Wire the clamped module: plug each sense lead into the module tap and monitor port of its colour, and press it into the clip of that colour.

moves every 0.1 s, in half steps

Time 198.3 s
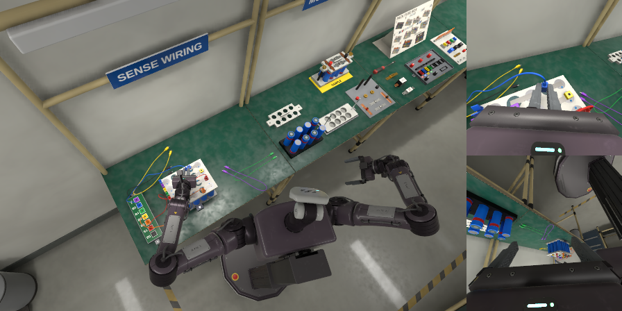C565 R662823387433574508489500401110e679735309 L459840389497557582600495507011e457762266

L503508499
hold
L501500498502500501500
hold
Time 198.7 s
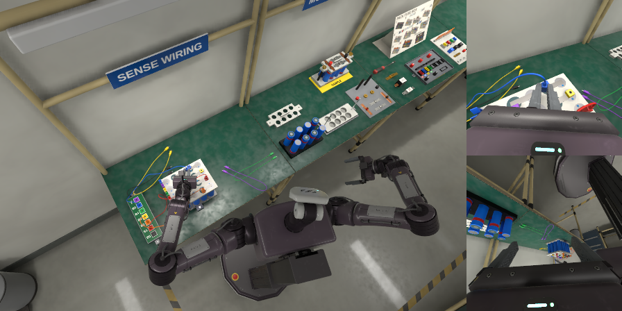C565 R662823387433574508489500401110e679735309 L460841389497556583600500504011e456762267

hold
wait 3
L500498500
hold
hold
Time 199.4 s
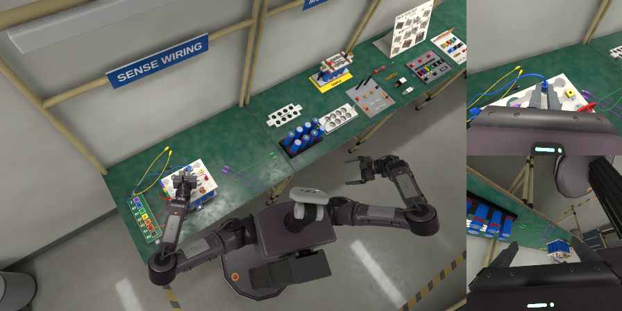C565 R662823387433574508489500401110e679735309 L460841389497556583600500504011e456763267

hold
L504502519
L506506539501500498500
L505514537
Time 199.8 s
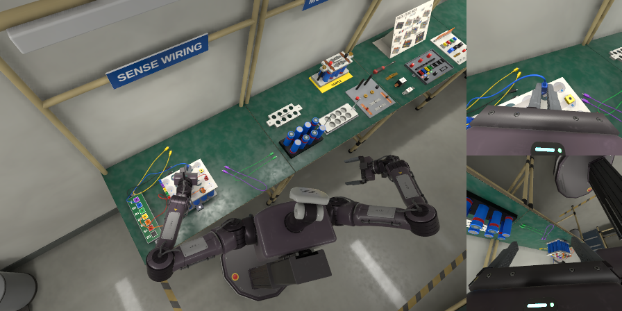C565 R662823386433574508489500401110e679735309 L461842393497556583600500504011e453766270

L503518525
L503518514
L501516506
L500518500502500501500
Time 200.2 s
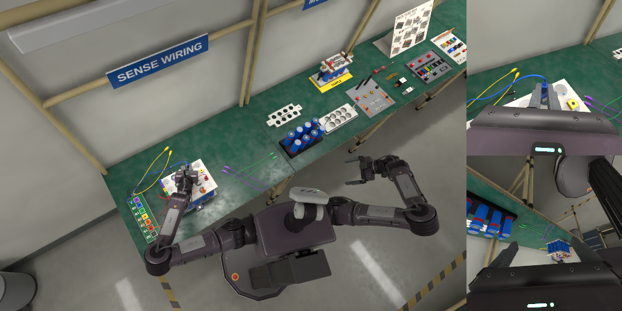C565 R662823386433574508489500401110e679735309 L461846398497555583600500504011e450771274

L501524498
L500534500
L500546500
hold
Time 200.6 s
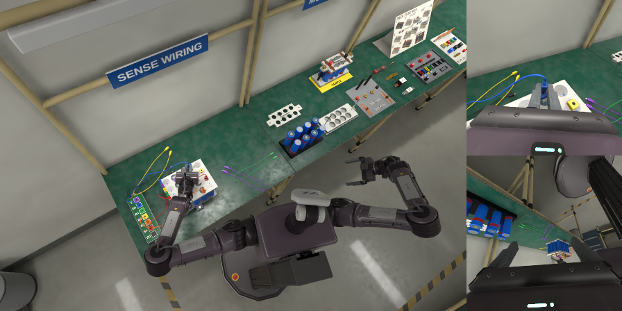C565 R662823386433574508489500401110e679735309 L461847398496551586600501504012e450772275

L499546497
hold
hold
hold
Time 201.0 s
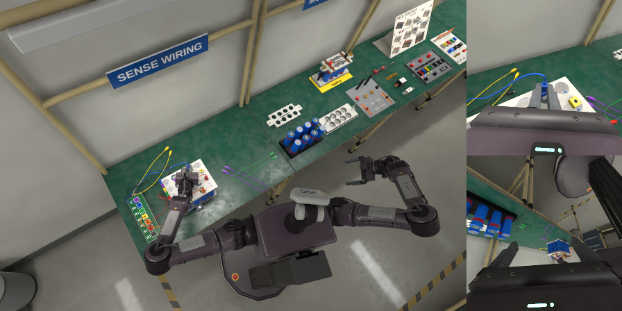C565 R662823386433574508489500401110e679735309 L461849397496553585600500504011e449773276

hold
hold
hold
L500508500
L501498498
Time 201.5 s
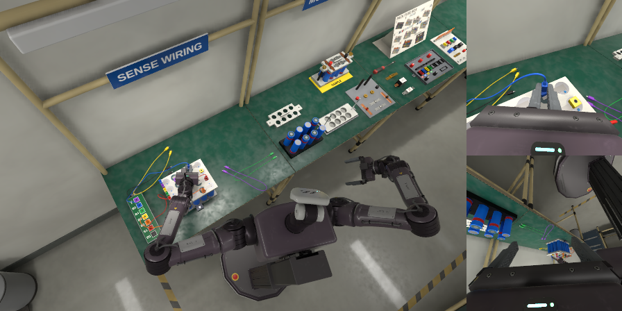C565 R662823386433574508489500401110e679735309 L461849398497554584600500504011e449773276

L501494498
hold
hold
hold
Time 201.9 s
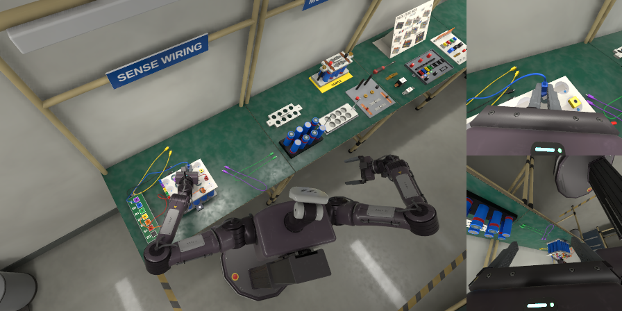C565 R662823387433574508489500401110e679735309 L461849398497556583600500504011e450772275

L501498498
L501500498500500500510
L501500498500500500507
hold
hold
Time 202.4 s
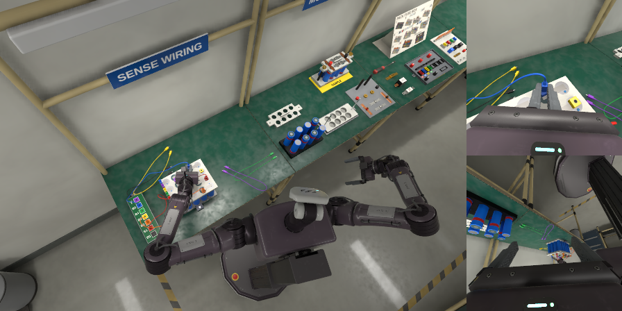C565 R662823387433574508489500401110e679735309 L461849398497556583600500504011e450772275

hold
hold
L500496493
L502478475501500498500
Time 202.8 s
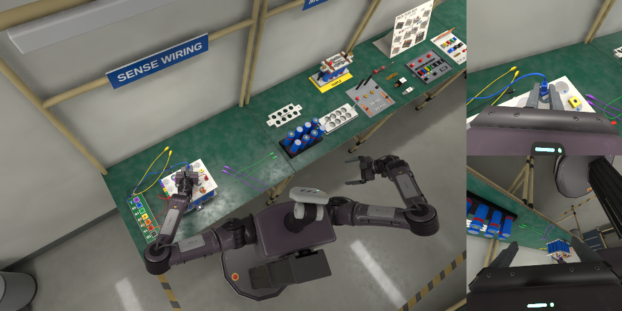C565 R662823387433574508489500401110e679735309 L461849398497556583600500504018e450772275

L502454456502498494500
L501422446500496481500
L501398446500496467500e568438425
L500382460501494451500e568460427
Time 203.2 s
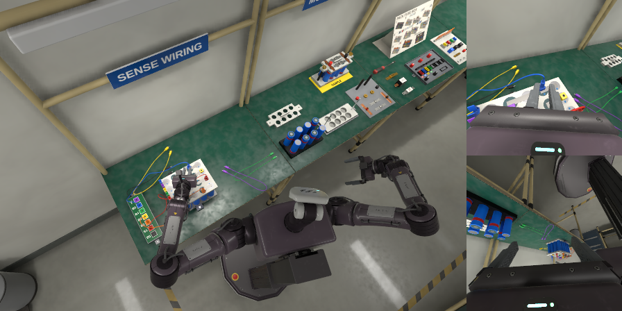C565 R662823386433574508489500401110e679735309 L461833387502555583599486506018e461759262

L496378473500492438500e554484442
L486386470498490430500
L474402455497490427500
L458436428495492427500
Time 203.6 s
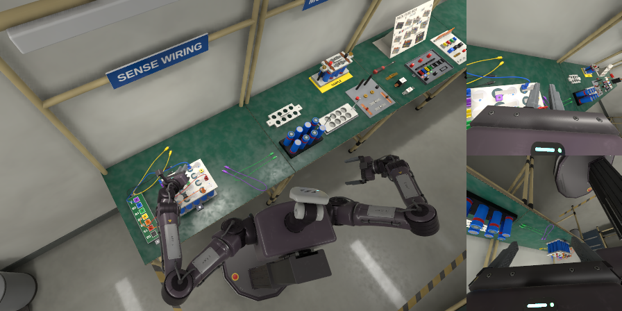C565 R662823387433574508489500401110e679735309 L459809380523550584579440514018e472758250

L447470406493494429500
L447504409493494434500
L456530424491496440500
L470550450490498449500
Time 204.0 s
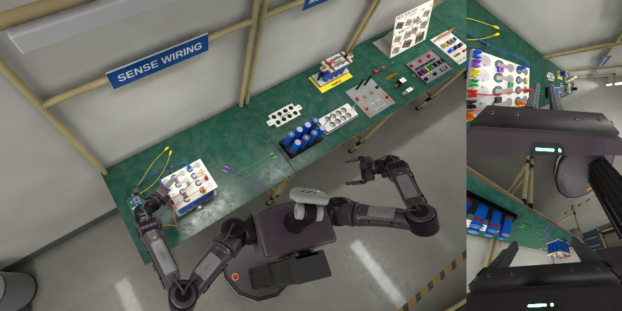C565 R662823386433574508489500401110e679735309 L448808361541538583540411521018e475764244

L483558470491500459500
L492548483493500470500
L495532490496498481500
L500516493498500492500
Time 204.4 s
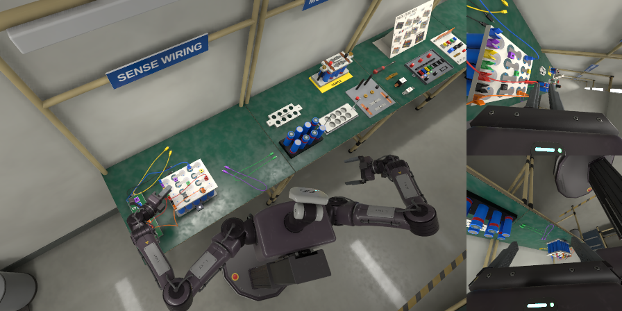C565 R661823387433574508489500401110e679735309 L445818357549531581518405526018e471770245

L502504497
L501500498500500500500
hold
hold
R501492498e500492500 L501492498e500496500
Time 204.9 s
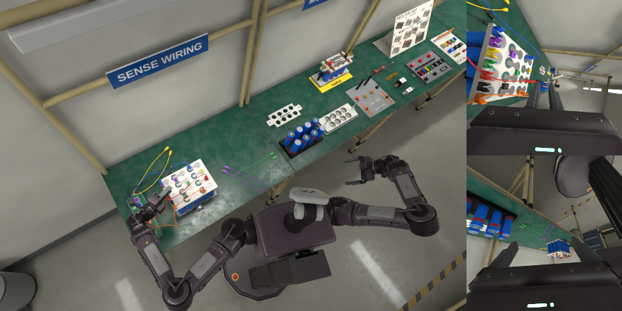C565 R662823387433574508489500401110e679735309 L445819356550530581516405526018e471771246

R501482498e500480500 L501482498e500484500
R501470498e500468500 L501470498e500470500
R501460498e500462500 L503458499e500460500
R501450498e498458496 L503448499e503456499
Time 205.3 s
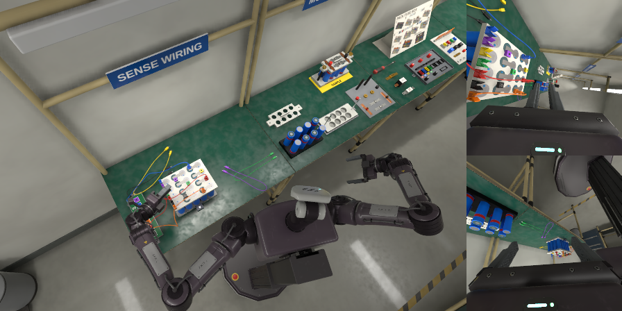C565 R662817386433574508489500401110e679729309 L445813356550530581516405526018e471765245

R501450498e498458496 L501450498e501458498
R501454498e498458499 L501454498e501460498
R501456498e500458500 L501456498e500460500
R501458498e500458500 L501458498e500458500
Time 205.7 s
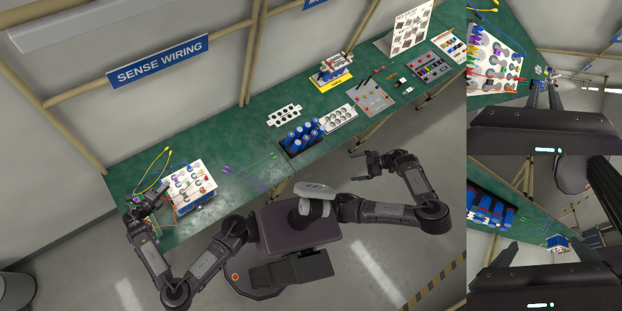C565 R662806386433574508489500401110e679720308 L445802356550530581516405526018e471756245

R501460498e500458500 L501458498e500458500
R501460498e502460501 L501458498e500458500
R501460498e502458501 L501458498e499458502
R501458498e499458502 L501458498e499458502
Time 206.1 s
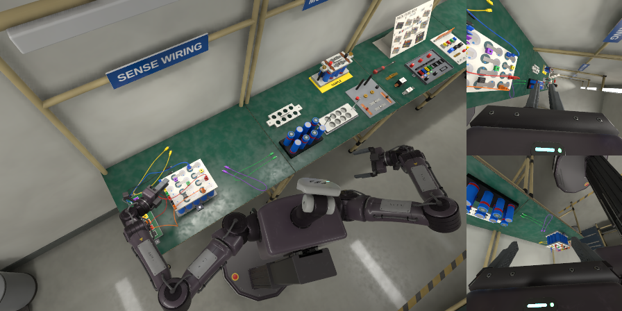C565 R662797386433574508489500401110e679710308 L445793356550530581516405526018e471746245

R501460498e499460502 L500460500e500460500
R501460498e500462500 L501460498e500462500
R501460498e502462501 L501460498e500462500
R501460498e502460501 L501460498e500460500
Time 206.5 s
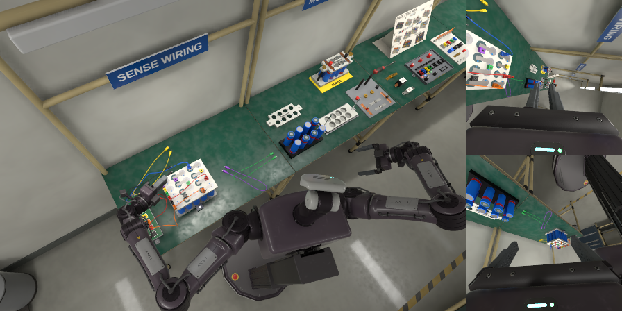C565 R662789386433574508489500401110e679702308 L445786356550530581516405526018e471738245

R501466498e502460504 L501464498e499458502
R501476498e505466508 L501476498e496464502
Re504482505 L501488498
hold
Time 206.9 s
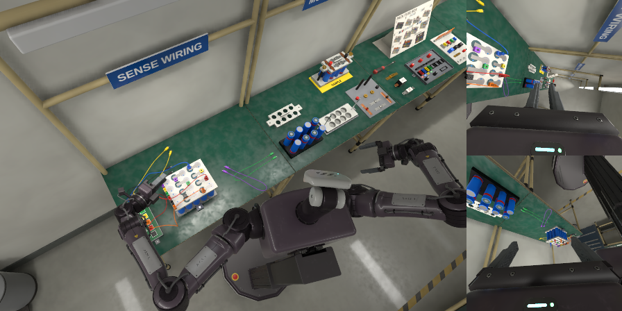C565 R662783386433574508489500401110e679695309 L445779356550530581516405526018e470730246

hold
hold
L501498498
hold
L500486504498500496500
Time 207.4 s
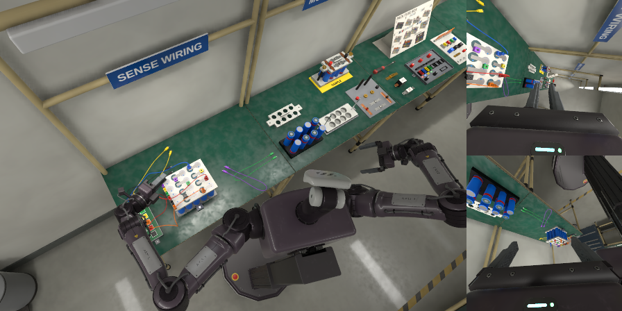C565 R662783386433574508489500401110e679695309 L445779356550530581516405526018e470731246

L497474512493498488500
L491510532487496475500
L485564550481494464500
R499498502 L479600562471492457500
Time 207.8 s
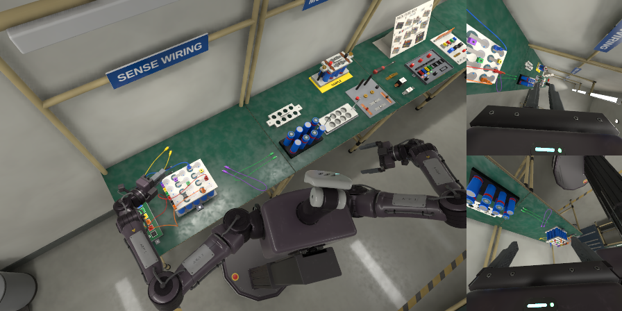C565 R662783386433574508489500401110e679695309 L443783363553529580499406535018e464735251

L475612567462488459500
L477616566452486467500
L479618562443486475500
L479616558436484485500
